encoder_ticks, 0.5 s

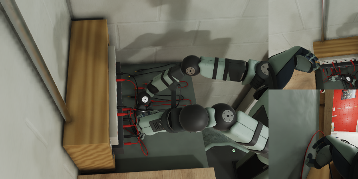R joints 89 20 21 55 -37 -31 -120, 614 -132 18, 53 23 -82, -32 94 5, 12, tips 14 22 90, 15 57 91, 5 37 63, -8 34 56. L joints 154 -1 33 49 30 -63 29, 585 26 587, 4 -61 -79, -92 -33 20, 9, tips 13 -29 105, 18 -50 105, 3 -50 105, -10 -51 102. Torso joints 751. Base. Camera 639 380 1363, -2 -50 -87, -100 6 -1
3064,2280,2287,2679,1630,1692,685,12,14,22,90,15,57,91,5,37,63,-8,34,56,3797,2037,2428,2606,2390,1336,2379,9,13,-29,105,18,-50,105,3,-50,105,-10,-51,102,751,0,0,2048

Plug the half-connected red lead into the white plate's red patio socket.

3074,2262,2292,2708,1665,1760,712,6,14,27,90,15,52,91,5,37,62,-8,34,55,3797,2037,2428,2606,2390,1336,2378,9,13,-28,105,18,-51,106,4,-50,105,-10,-51,102,751,0,0,2048
